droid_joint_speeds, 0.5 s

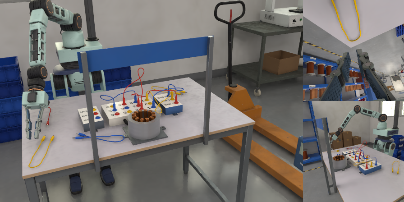R joints 29 64 9 77 6 -5 -17, 754 -290 905, 67 -21 -71, 31 95 1, 18. Torso joints 451. Base. Camera 1983 -203 1546, -86 31 -41, 35 94 -3

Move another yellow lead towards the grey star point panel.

[-0.13, 0.23, -0.18, -0.28, 0.14, 0.03, 0.09, 0.87, 0.000, 0.000, 0.000, 0.000]
